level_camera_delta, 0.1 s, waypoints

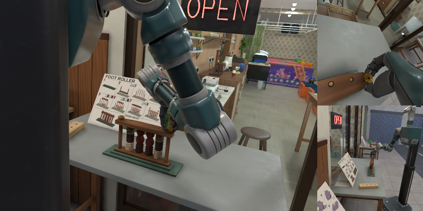R 72 329 844, -2 100 0, 94 2 35, 19, tips 14 30 124, 24 63 125, 6 64 125, -10 43 56, -22 42 51. Base. Camera 504, 3 28 96, 100 -9 0

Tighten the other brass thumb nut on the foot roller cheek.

R498500502500499500507t500496500i500504500m500504500r500499500l501499501 B500500500
